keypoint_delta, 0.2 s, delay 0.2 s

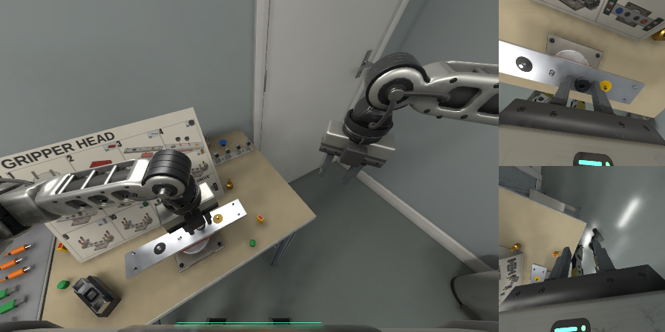R 200 307 242, 0 100 0, 91 0 -42, 42. L -127 417 167, 0 100 0, 83 0 56, 37. Base. Head 0 49. Camera 1359, 0 75 66, 100 0 0

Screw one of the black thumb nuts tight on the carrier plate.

R500500500 L500500500491500516508500484 B500500500 E500500
